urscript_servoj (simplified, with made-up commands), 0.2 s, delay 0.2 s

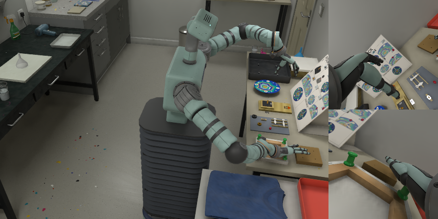R joints 58 49 -85 95 -7 -47 138, 570 -115 854, 41 38 -83, 90 0 44, 25, tips 46 87 63, 22 120 81, 3 128 86. L joints 91 67 -59 111 104 -104 97, 512 176 1166, 0 0 -100, -100 0 0, 81, tips 13 10 103, 18 -89 104, 3 -90 105. Torso joints 284. Base. Camera 193 -1427 2005, -16 80 -58, 98 20 0
right: servoj([1.0177, 0.8513, -1.4798, 1.6513, -0.1214, -0.8132, 2.4113])
right: rq_move(177)
right: set_thumb([0.046, 0.087, 0.063])
right: set_index([0.022, 0.120, 0.081])
right: set_middle([0.003, 0.128, 0.086])
left: servoj([1.5804, 1.1661, -1.0269, 1.9408, 1.8230, -1.8075, 1.6934])
left: rq_move(0)
left: set_thumb([0.013, 0.010, 0.103])
left: set_index([0.018, -0.089, 0.104])
left: set_middle([0.003, -0.090, 0.105])
set_torso([0.284])
set_base([0.000, 0.000, 0.0000])

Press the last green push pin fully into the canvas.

right: servoj([1.0000, 0.8351, -1.4739, 1.6221, -0.1500, -0.7983, 2.4176])
right: set_index([0.023, 0.120, 0.082])
left: servoj([1.5802, 1.1639, -1.0274, 1.9377, 1.8221, -1.8073, 1.6921])
set_base([0.000, 0.000, 0.0001])
